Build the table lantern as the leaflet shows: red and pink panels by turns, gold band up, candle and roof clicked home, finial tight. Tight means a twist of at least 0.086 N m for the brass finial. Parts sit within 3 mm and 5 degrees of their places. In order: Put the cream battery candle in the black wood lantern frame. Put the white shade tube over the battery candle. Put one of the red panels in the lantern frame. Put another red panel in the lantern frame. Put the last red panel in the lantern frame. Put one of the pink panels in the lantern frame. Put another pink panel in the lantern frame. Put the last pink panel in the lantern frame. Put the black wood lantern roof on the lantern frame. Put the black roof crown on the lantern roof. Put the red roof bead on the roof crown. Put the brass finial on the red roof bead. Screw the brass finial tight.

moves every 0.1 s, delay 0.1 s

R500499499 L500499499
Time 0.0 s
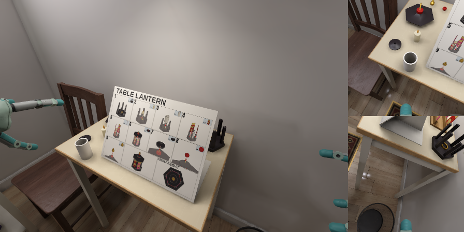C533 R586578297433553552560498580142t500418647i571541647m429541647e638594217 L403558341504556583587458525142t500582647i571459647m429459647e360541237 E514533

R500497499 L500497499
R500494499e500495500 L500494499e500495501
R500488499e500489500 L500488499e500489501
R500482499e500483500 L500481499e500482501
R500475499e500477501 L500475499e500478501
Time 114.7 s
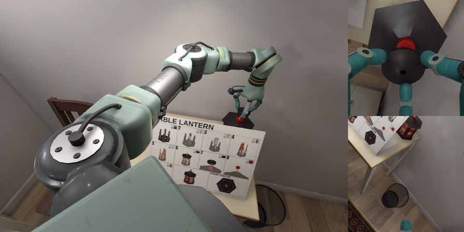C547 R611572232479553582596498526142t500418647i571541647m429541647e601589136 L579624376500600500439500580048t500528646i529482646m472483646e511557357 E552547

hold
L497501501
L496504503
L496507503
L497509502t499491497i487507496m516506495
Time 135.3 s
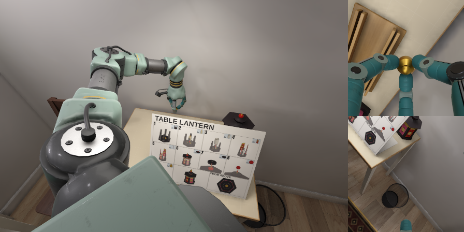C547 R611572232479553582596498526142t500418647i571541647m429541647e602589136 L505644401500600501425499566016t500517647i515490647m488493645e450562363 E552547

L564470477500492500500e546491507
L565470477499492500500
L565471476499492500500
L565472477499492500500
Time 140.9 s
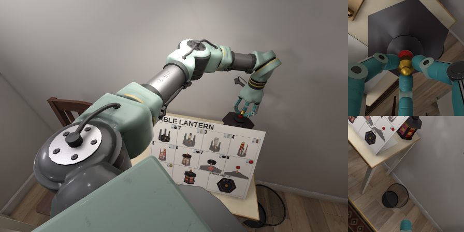C547 R611572232479553582596498526142t500418647i571541647m429541647e602589137 L579627375500600500563500578016t500517646i515491647m488493646e512554356 E552547

L497501500500574500500
L497501500500574500500
L497501500500574500500
L498501500499575500500
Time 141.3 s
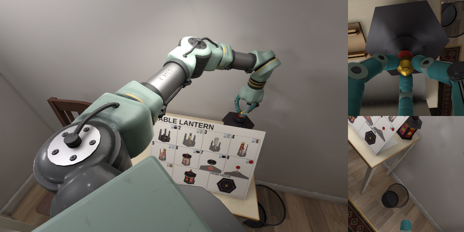C547 R611572232479553582596498526142t500418647i571541647m429541647e602589137 L579627375500600500600500508016t500517646i515491647m487493646e512552356 E552547

L498501501499575500500
L498501501499575500500t501489495i487514491
L498501501500574500500
L499501501500574500500
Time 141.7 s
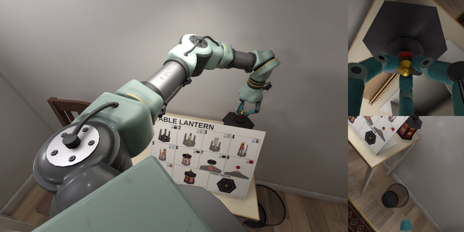C547 R611572232479553582596498526142t500418647i571541647m429541647e602589137 L578627376500600500574500433016t500516646i514491647m487493646e512551356 E552547

L499501501500575500500
L499501500500575500500
L499501500500571500500
L499501500500552500500
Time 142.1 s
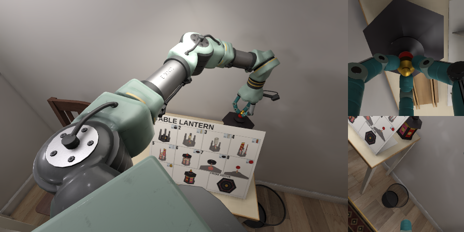C547 R611572232479553582596498526142t500418647i571541647m429541647e602589137 L578627376500600500502500400016t500517646i514491646m487493646e513550356 E552547

hold
hold
hold
hold
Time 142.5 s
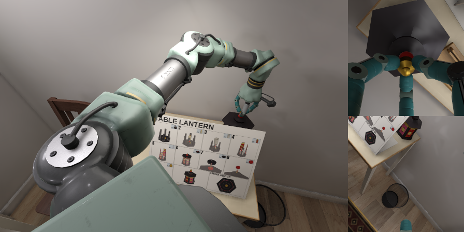C547 R611572232479553582596498526142t500418647i571541647m429541647e602589137 L578627376500600500458500409016t500517646i514491646m487493646e513549356 E552547

L499501499500501500500
hold
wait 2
L499500498t500494498i494507497m504501499
L499500498500496500500t500501500i499500500m501500500
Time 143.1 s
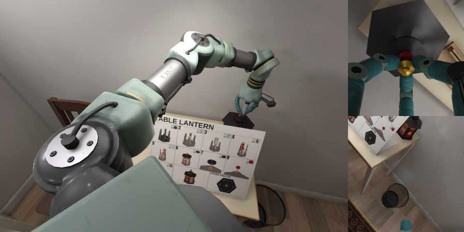C547 R611572232479553582596498526142t500418647i571541647m429541647e602589137 L578627376500600500457500410016t500517646i514491646m487493646e513549356 E552547

L499500498500478500500t500501500i501499500m499499500
L499500498500457500500t500503500i503499500m498499500
L498499498500440500500t500503499i504499499m497499499
L498498499500432500500t500504500i505498500m495497499
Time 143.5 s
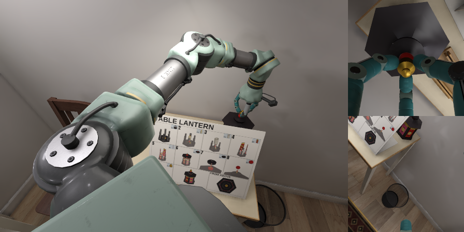C547 R611572232479553582596498526142t500418647i571541647m429541647e601589136 L578628376500600500474500403021t500519646i515490647m485491647e513549356 E552547

L498498499500430500500m494497499
L498499500500429500500m496498500
L498499500500429500500t500501500
L498499500500429500500i501500500m500500501
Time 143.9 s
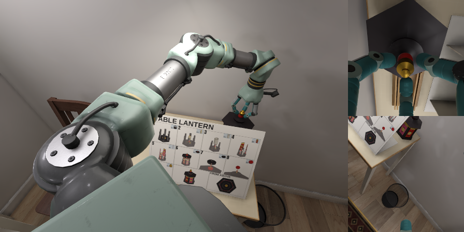C547 R611572232479553582596498526142t500418647i571541647m429541647e601589136 L578627376500600500547500412030t500523646i520488646m479488646e513550356 E552547

L498499500500429500500t500501500
L498499500500429500500
L498498499500429500500
L498499499500429500500
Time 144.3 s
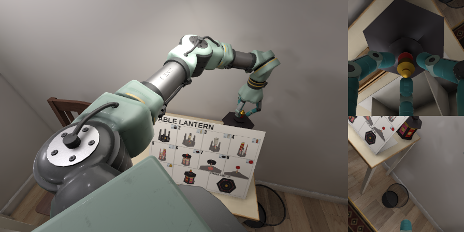C547 R611572232479553582596498526142t500418647i571541647m429541647e601589136 L578628376500600500596500471031t500524646i521488647m479488647e512551356 E552547

L498499499500429500500
L498499500500429500500
L498499500500429500500
L498498500501430500500
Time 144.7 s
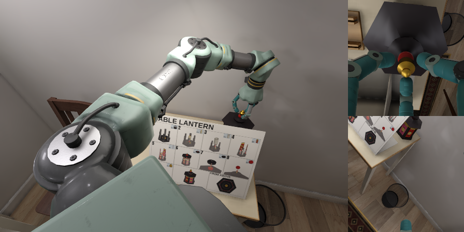C547 R611572232479553582596498526142t500418647i571541647m429541647e601589136 L578628376500600500588500547032t500524646i521488647m479488647e512553356 E552547

L498498499500430500500
L499499499500430500500
L499499499500429500500
L499499500500429500500
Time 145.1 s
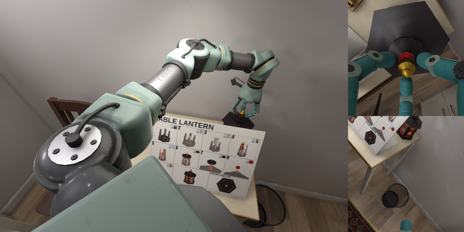C547 R611572232479553582596498526142t500418647i571541647m429541647e601589136 L578627376500600500530500596032t500524646i521488647m479488647e511554357 E552547

L499498500500429500500
L498499500500429500500
L498499500500429500500
L498499499500429500500e502511498
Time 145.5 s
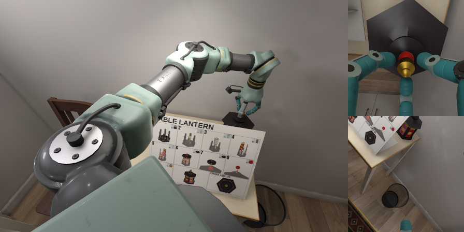C547 R611572232479553582596498526142t500418647i571541647m429541647e601589136 L578627376500600500453500588032t500524646i521488647m479488647e511556357 E552547

L498499499500429500500
L498499499500429500500
L498499500500429500500
L498499500500433500500
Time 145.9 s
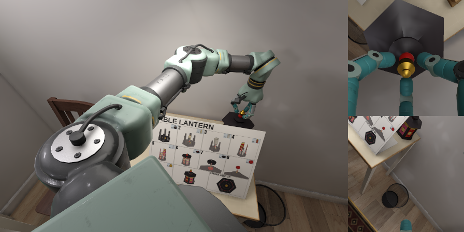C547 R611572232479553582596498526142t500418647i571541647m429541647e601589136 L578627376500600500404500529032t500524646i521488647m479488647e510559357 E552547

L499498500500451500500
L499499499500472500500
hold
hold
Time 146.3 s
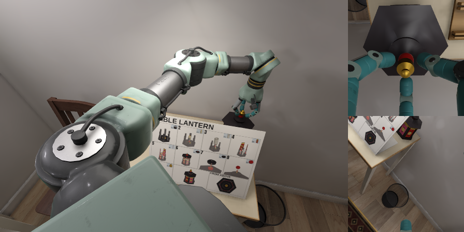C547 R611572232479553582596498526142t500418647i571541647m429541647e601588136 L578627376500600500405500470032t500524646i521488647m479488647e510560356 E552547

hold
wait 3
L497499500
L496499500
hold
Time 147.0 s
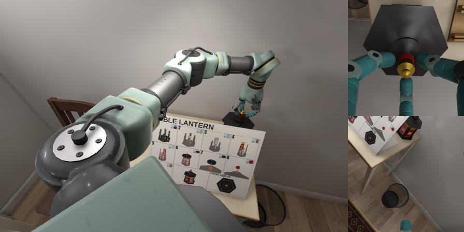C547 R611572232479553582596498526142t500418647i571541647m429541647e601589136 L578627376500600500405500467032t500524646i521488647m479488647e510561356 E552547

hold
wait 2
Lt500496500i496502500m505502500
hold
Lt500496500i496503500m505503500
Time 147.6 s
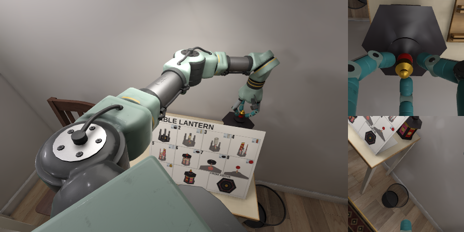C547 R611572232479553582596498526142t500418647i571541647m429541647e601589136 L578628376500600500405500467030t500523646i520488647m480489647e510561357 E552547

Lt500496501i496503500m505503500
Lt500496501i496503500m505503500
Lt500495500i500500499m501500500
L498500500t500494499i500500499m500500499
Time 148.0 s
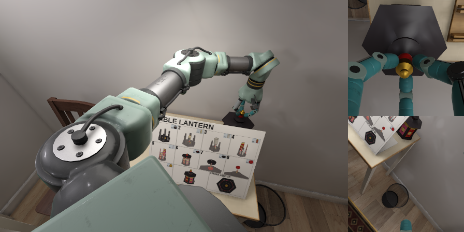C547 R611572232479553582596498526142t500418647i571541647m429541647e601589136 L578627376500600500405500467020t500517647i517491647m485491648e510561357 E552547

L498500500500504500500t500499499i497501499m504502498
L498500500500522500500t500496498i491505497m509505496
L499500500500543500500t500492496i486508494m514508493
L499500499500560500500t500489495i484509492m516509492
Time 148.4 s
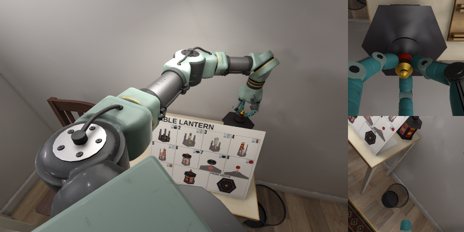C547 R611572232479553582596498526142t500418647i571541647m429541647e601589136 L578628376500600500404500472018t500515647i516491647m485492647e510561357 E552547

L498500499500568500500
L498500499500570500500m516508492
L498500499500571500500i486508493
L498501499500571500500i487509493m517507492
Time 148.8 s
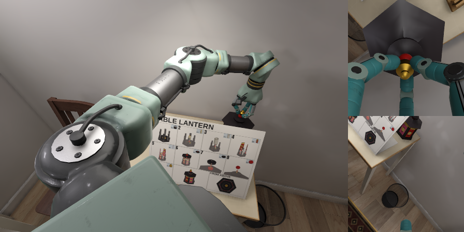C547 R611572232479553582596498526142t500418647i571541647m429541647e601589136 L578628376500600500408500540016t500514646i514491646m485493647e510558357 E552547

L498501499499571500500
L498501499499571500500
L498501499500571500500
L497501498500571500500
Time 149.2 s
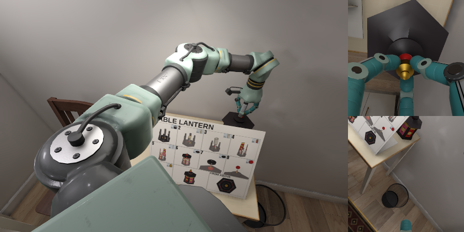C547 R611572232479553582596498526142t500418647i571541647m429541647e601589136 L578628376500600500463500593015t500514646i514492646m485493647e511556357 E552547

L497501498500571500500
L497501499500571500500
L497501499500571500500
L497501499500571500500
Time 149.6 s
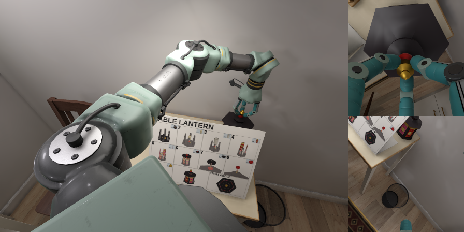C547 R611572232479553582596498526142t500418647i571541647m429541647e601589136 L578628376500600500540500592015t500515647i514492646m486493647e511554357 E552547

L496501499500570501500
L496501499500570501500
L496501500500571500500
L496501500500571500500
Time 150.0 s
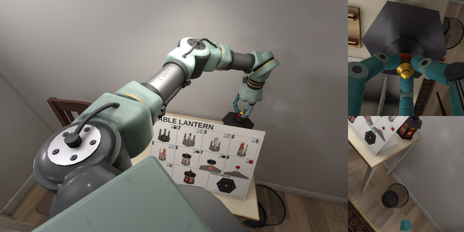C547 R611572232479553582596498526142t500418647i571541647m429541647e601589137 L578628376500600500593500537015t500515647i515493646m486493647e511553356 E552547

L496501500500571500500
L496501500500571500500i486506493m516505492
L496501500500571500500
L496501500500571500500
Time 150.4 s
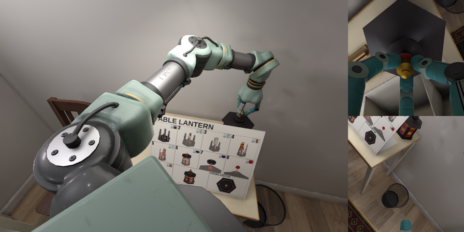C547 R611572232479553582596498526142t500418647i571541647m429541647e601589137 L578628376500600500592500461015t500515647i515493646m486493647e512551356 E552547

L496501501500570500500
L497501501500570500500
L497501501500571500500
L497501501500571500500t500489494i484505492m514507492
